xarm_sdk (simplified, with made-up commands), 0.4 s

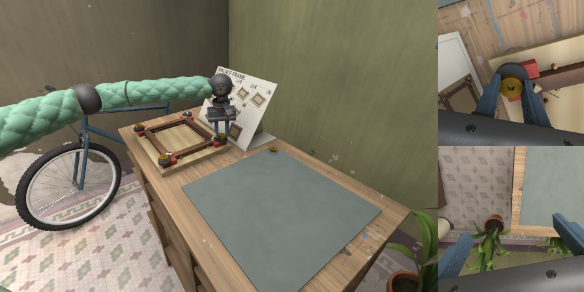R 677 -419 483, 0 0 -100, 0 100 0, 110. L 884 167 73, 0 0 -100, -71 70 0, 29. Base. Camera 284 -330 519, 64 55 -54, 64 -77 -3
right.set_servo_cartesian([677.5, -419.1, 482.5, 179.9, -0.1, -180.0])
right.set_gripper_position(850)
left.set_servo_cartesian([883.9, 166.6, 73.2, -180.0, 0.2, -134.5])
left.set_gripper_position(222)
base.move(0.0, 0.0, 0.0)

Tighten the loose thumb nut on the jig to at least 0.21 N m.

right.set_servo_cartesian([677.6, -419.2, 482.4, 180.0, -0.1, -180.0])
left.set_servo_cartesian([883.7, 166.1, 73.7, -180.0, 0.2, -185.4])
left.set_gripper_position(2)
